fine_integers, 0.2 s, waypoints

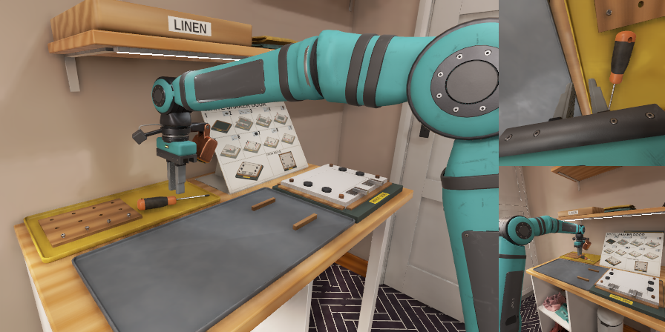R 603 480 84, -3 5 -100, 83 56 0, 24. Base. Camera -92 430 352, 94 -18 -30, -19 -98 1
60314,48010,8358,-14553,-27271,-381,2375,0,0,0

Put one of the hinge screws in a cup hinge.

60467,55285,7411,-14701,-27567,-158,2375,5,-12,-3
